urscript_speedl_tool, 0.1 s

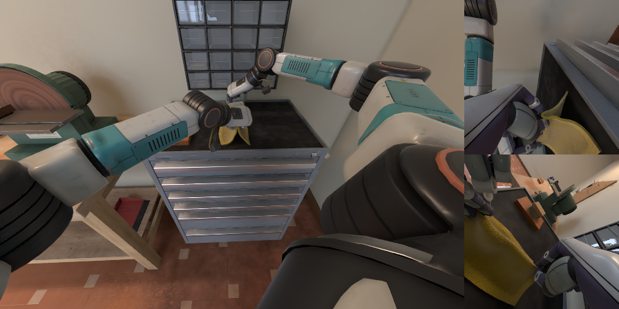R 15 291 638, -3 95 31, -100 -4 2, 0, tips 19 47 119, 24 61 123, 8 52 121, -8 28 64, -17 31 57. L 19 290 488, -9 69 72, -97 10 -22, 0, tips 15 -43 122, 23 -57 122, 6 -45 120, -8 -29 64, -17 -31 56. Camera 362, 0 66 75, 100 0 0

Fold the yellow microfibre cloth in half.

speedl(in_tool([-0.052, -0.021, -0.127, 0.00, 0.00, 0.00]), a=5) # right
rq_move(255) # right
set_thumb([0.000, 0.000, 0.000]) # right
set_index([0.000, 0.000, 0.000]) # right
set_middle([0.000, 0.000, 0.000]) # right
set_ring([0.000, 0.000, 0.000]) # right
set_little([0.000, 0.000, 0.000]) # right
speedl(in_tool([-0.108, -0.038, -0.083, 0.00, -0.25, -0.04]), a=5) # left
rq_move(255) # left
set_thumb([0.000, 0.000, 0.000]) # left
set_index([0.000, 0.000, 0.000]) # left
set_middle([0.000, 0.000, 0.000]) # left
set_ring([0.000, 0.000, 0.000]) # left
set_little([0.000, 0.000, 0.000]) # left
